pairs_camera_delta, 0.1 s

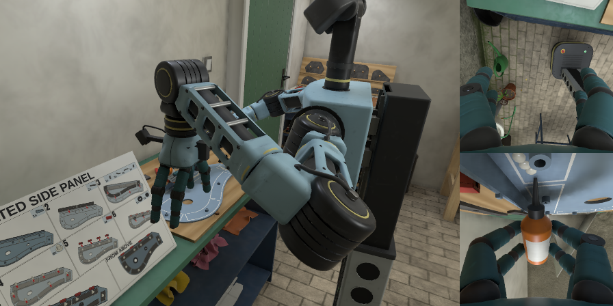R -208 79 1206, -55 66 -51, 80 26 -53, 29, tips 19 -23 130, 19 23 131, -19 24 131, -19 -23 131. L -87 87 614, -4 92 38, 35 -34 87, 112, tips 19 66 131, 19 -66 131, -19 -66 131, -19 66 131. Base. Camera 1444, 5 -92 -38

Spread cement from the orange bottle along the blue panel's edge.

R: position x=-3 y=+0 z=-16 grip=-15 thumb thumb_x=+0 thumb_y=+22 thumb_z=-9 index index_x=+0 index_y=-37 index_z=-19 middle middle_x=+0 middle_y=-37 middle_z=-19 ring ring_x=+0 ring_y=+35 ring_z=-19 | L: position x=+0 y=+0 z=+0 | base forward=+0 left=+0 turn_left=+0.0
